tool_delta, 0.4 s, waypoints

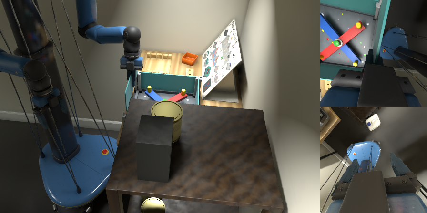R -403 855 830, 12 99 -8, -55 0 -84, 94. L -109 848 1051, -3 96 -27, -99 0 11, 8. Base. Camera 1043, 2 69 73, 100 -2 0

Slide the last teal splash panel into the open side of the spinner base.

R500500500 L498500509500500500492 B500500500
